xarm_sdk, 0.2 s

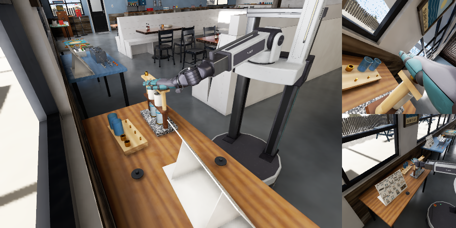R 668 -287 239, 15 -43 -89, 31 -83 46, 26, tips 55 104 75, 27 140 92, 4 150 97, -18 142 92, -40 120 81. Base. Camera 1251 397 683, -60 -60 -53, -69 72 -4
arm.set_servo_cartesian([667.6, -286.6, 238.6, 152.8, 0.3, 20.4])
arm.set_gripper_position(238)
arm.move_thumb(55.3, 103.7, 74.8)
arm.move_index(26.6, 139.7, 92.0)
arm.move_middle(4.0, 149.8, 97.2)
arm.move_ring(-17.8, 142.4, 91.7)
arm.move_little(-39.7, 120.1, 80.8)
base.move(0.0, 0.0, 0.0)

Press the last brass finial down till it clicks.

arm.set_servo_cartesian([666.9, -287.4, 238.2, 152.2, 0.3, 20.3])
arm.set_gripper_position(240)
arm.move_thumb(55.1, 103.4, 74.2)
arm.move_index(27.2, 139.5, 92.1)
arm.move_middle(3.9, 149.3, 96.6)
arm.move_ring(-17.8, 142.7, 91.7)
arm.move_little(-39.7, 120.1, 80.7)
